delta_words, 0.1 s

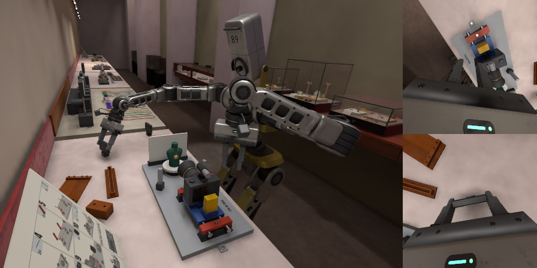R -430 466 921, -31 87 -39, -79 0 61, 69. L 106 302 527, 0 100 0, -97 0 24, 30. Base. Camera 1354, 3 38 92, 100 -7 0

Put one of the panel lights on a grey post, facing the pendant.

R right 6 up 30 near 6 ccw 1 close 9 L right 0
